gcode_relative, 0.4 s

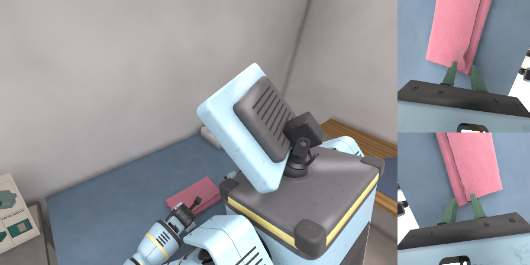R 384 -115 47, 45 28 -85, 89 -6 45, 32. L 384 131 48, 44 -30 -84, -89 -5 -45, 31. Base. Camera -80 427 911, 64 -51 -57, -61 -79 2

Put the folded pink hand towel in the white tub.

T1 G91 G1 X0.9 Y6.7 Z16.4 A-3.7 B7.6 C-0.7 S42.8
T2 G91 G1 X-0.9 Y-3.7 Z15.6 A4.0 B7.3 C1.0 S42.0
